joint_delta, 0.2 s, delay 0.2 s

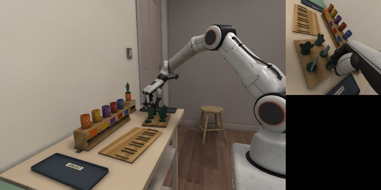R joints 41 39 74 15 83 -127, 626 -310 812, 0 0 -100, 68 73 0, 0, tips 22 55 176, 34 75 177, 9 75 177, -14 58 92, -30 56 83. Torso joints 356. Base. Camera 227 621 1103, 44 -88 -19, -90 -44 -4

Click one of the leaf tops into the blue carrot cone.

R485452479483521586500t501516495i498491497m499493497r500500493l501501495 B500500500
